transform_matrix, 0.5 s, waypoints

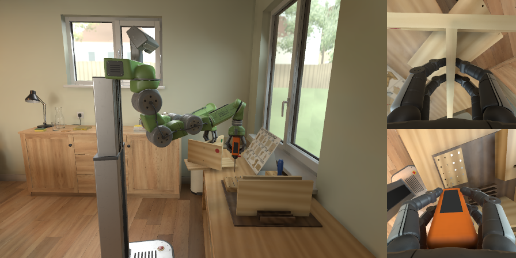R 580 -29 980, 0 -1 -100, 91 -42 0, 32, tips 18 -24 145, 18 24 146, -18 26 146, -18 -24 145. L 534 389 919, 0 0 -100, -72 70 0, 8, tips 19 11 146, 18 -13 146, -18 -13 146, -18 11 146. Base. Camera 118 -1210 1362, 17 96 -20, 98 -17 1
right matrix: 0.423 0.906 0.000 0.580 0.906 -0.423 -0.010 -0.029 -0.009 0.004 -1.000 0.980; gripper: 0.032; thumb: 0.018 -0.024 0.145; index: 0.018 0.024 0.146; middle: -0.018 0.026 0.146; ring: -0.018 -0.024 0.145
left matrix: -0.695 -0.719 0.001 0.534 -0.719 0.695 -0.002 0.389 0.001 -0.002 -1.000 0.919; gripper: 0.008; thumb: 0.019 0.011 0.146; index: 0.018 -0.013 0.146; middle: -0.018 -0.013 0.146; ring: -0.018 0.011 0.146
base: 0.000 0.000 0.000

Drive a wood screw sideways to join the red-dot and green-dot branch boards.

right matrix: 0.422 0.907 0.000 0.579 0.907 -0.422 -0.009 -0.030 -0.008 0.004 -1.000 0.981; gripper: 0.017; thumb: 0.018 0.011 0.128; index: 0.020 -0.026 0.114; middle: -0.016 -0.026 0.112; ring: -0.016 0.026 0.112
left matrix: -0.452 -0.892 0.006 0.533 -0.892 0.452 -0.004 0.384 0.001 -0.007 -1.000 0.921; gripper: 0.000; thumb: 0.019 -0.023 0.122; index: 0.018 0.035 0.107; middle: -0.018 0.035 0.107; ring: -0.018 -0.036 0.107
